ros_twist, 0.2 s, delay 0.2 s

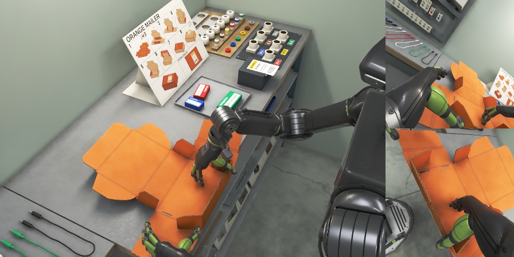R 427 -56 860, -35 -22 -91, 78 47 -41, 94, tips 15 -7 124, 21 100 125, 4 103 125, -12 101 121, -28 99 105. L 444 193 901, 44 -86 -25, -90 -44 -5, 96, tips 15 19 119, 21 -112 120, 4 -114 121, -12 -114 118, -28 -111 97. Base. Camera 119 696 1797, 34 -66 -67, -89 -46 0

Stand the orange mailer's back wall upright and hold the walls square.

right_twist: {linear: {x: 0.000, y: 0.000, z: 0.000}, angular: {x: 0.00, y: 0.00, z: 0.00}}
right_gripper: {position: 0.090}
right_thumb: {thumb_x: 0.000, thumb_y: 0.000, thumb_z: 0.000}
right_index: {index_x: 0.000, index_y: 0.000, index_z: 0.000}
right_middle: {middle_x: -0.002, middle_y: -0.006, middle_z: 0.000}
right_ring: {ring_x: 0.000, ring_y: 0.000, ring_z: 0.000}
right_little: {little_x: 0.000, little_y: 0.000, little_z: 0.000}
left_twist: {linear: {x: 0.121, y: 0.031, z: 0.013}, angular: {x: 0.11, y: 0.58, z: -0.36}}
left_gripper: {position: 0.096}
left_thumb: {thumb_x: 0.000, thumb_y: 0.000, thumb_z: 0.000}
left_index: {index_x: 0.000, index_y: 0.000, index_z: 0.000}
left_middle: {middle_x: 0.000, middle_y: 0.000, middle_z: 0.000}
left_ring: {ring_x: 0.000, ring_y: 0.000, ring_z: 0.000}
left_little: {little_x: 0.000, little_y: 0.000, little_z: 0.000}
cmd_vel: {linear: {x: 0.000, y: 0.000}, angular: {z: 0.00}}
